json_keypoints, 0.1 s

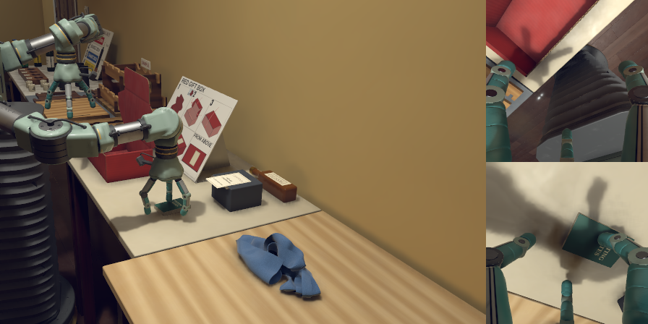R 560 -450 31, 0 -1 -100, 97 24 0, 94, tips 0 -55 147, 48 27 147, -48 27 147. L 313 -21 207, 0 0 -100, 0 -100 0, 142, tips 0 82 147, 71 -41 147, -71 -41 147. Base. Camera 366 -1649 635, 30 88 -36, 95 -31 5
{"right": {"points": [559.9, -449.5, 151.3, 504.7, -464.0, 31.4, 615.4, -436.4, 31.3], "thumb": [0.0, -55.2, 146.8], "index": [47.7, 27.3, 146.8], "middle": [-47.7, 27.3, 146.8]}, "left": {"points": [313.3, -21.3, 326.5, 313.1, -102.1, 206.4, 313.1, 60.0, 206.7], "thumb": [0.0, 82.0, 146.6], "index": [71.1, -41.0, 146.5], "middle": [-71.1, -41.0, 146.5]}, "base": [0.0, 0.0, 0.000]}

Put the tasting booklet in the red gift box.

{"right": {"points": [560.2, -446.4, 135.6, 504.7, -460.8, 15.6, 615.9, -433.1, 15.6], "index": [47.7, 27.5, 146.7], "middle": [-47.8, 27.5, 146.7]}, "left": {"points": [312.9, -21.1, 326.7, 312.8, -102.0, 206.6, 312.8, 60.1, 206.8]}}
